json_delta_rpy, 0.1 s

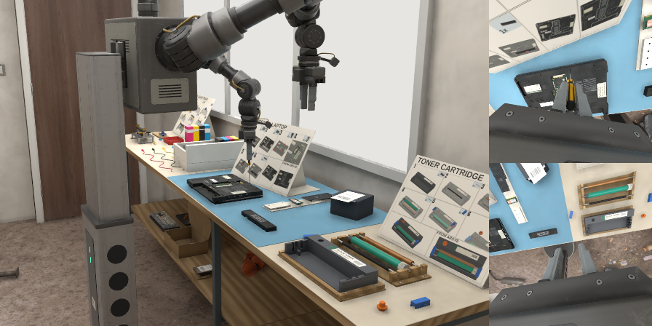R 449 -291 1242, 0 0 -100, 0 -100 0, 30. L 559 272 954, 0 0 -100, -45 -89 0, 14. Base. Camera -498 -1609 1457, 47 85 -24, 88 -48 0

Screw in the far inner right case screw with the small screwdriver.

{"left": {"position": {"x": 1.5, "y": 0.8, "z": 0.0}, "rotation": {"roll": -0.2, "pitch": 0.3, "yaw": -12.0}, "grip": 0.00}}
